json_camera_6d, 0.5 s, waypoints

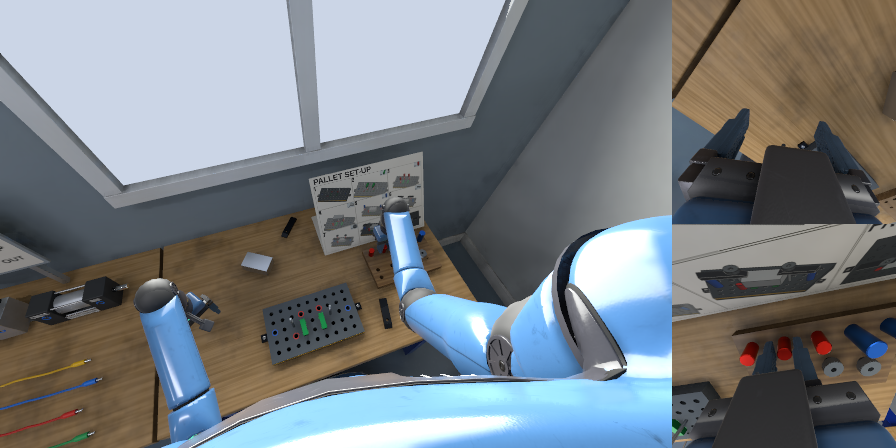R 177 85 984, 0 58 82, 95 -26 18, 26. L -378 281 751, 0 57 82, 57 -68 47, 94. Base. Camera 901, 0 -57 -82
{"right": {"position": [0.177, 0.085, 0.984], "rotation": [-0.320, -0.773, 0.548, 0.948, -0.262, 0.184], "gripper": 0.026}, "left": {"position": [-0.378, 0.281, 0.751], "rotation": [-0.824, -0.464, 0.326, 0.567, -0.675, 0.471], "gripper": 0.094}, "base": [0.000, 0.000, 0.000]}

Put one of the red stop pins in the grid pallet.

{"right": {"position": [0.176, 0.078, 0.972], "rotation": [-0.320, -0.774, 0.547, 0.948, -0.262, 0.184], "gripper": 0.000}, "left": {"position": [-0.378, 0.281, 0.751], "rotation": [-0.824, -0.464, 0.326, 0.567, -0.675, 0.471], "gripper": 0.094}, "base": [0.000, 0.000, 0.000]}
